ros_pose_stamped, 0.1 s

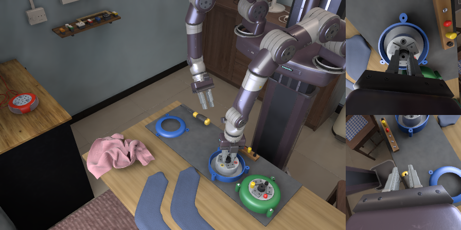R 323 -167 128, 16 59 -79, 97 -26 0, 27. L 457 73 76, 1 -1 -100, -78 63 -1, 24. Base. Camera 1125 474 976, -50 -55 -67, -74 67 0
right_pose: {position: {x: 0.3232, y: -0.1673, z: 0.1284}, orientation: {x: -0.751, y: -0.575, z: -0.256, w: 0.199}}
right_gripper: {position: 0.0266}
left_pose: {position: {x: 0.4574, y: 0.0729, z: 0.0758}, orientation: {x: -0.430, y: 0.903, z: -0.006, w: 0.004}}
left_gripper: {position: 0.0238}
base: {forward: 0.0000, left: 0.0000, turn_left: 0.000}

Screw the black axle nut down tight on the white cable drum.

right_pose: {position: {x: 0.3234, y: -0.1674, z: 0.1283}, orientation: {x: -0.751, y: -0.575, z: -0.256, w: 0.199}}
left_pose: {position: {x: 0.4576, y: 0.0729, z: 0.0743}, orientation: {x: -0.220, y: 0.975, z: -0.004, w: 0.006}}
left_gripper: {position: 0.0179}
base: {forward: 0.0001, left: 0.0000, turn_left: 0.000}
